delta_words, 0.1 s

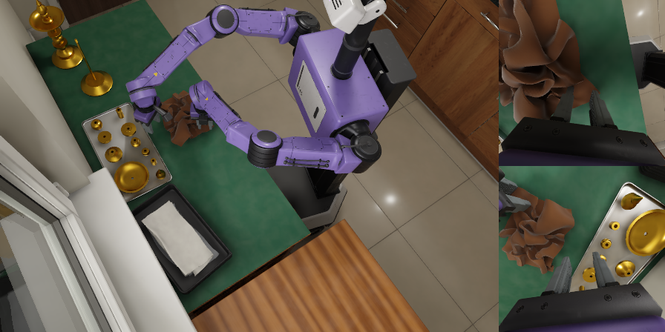R -262 1218 696, 0 100 0, -38 0 -92, 41. L -84 1317 757, 1 100 1, 100 -1 -1, 31. Base. Camera 1335, 6 91 41, 100 -7 0

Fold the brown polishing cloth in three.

R right 0 L down 2 B500500500
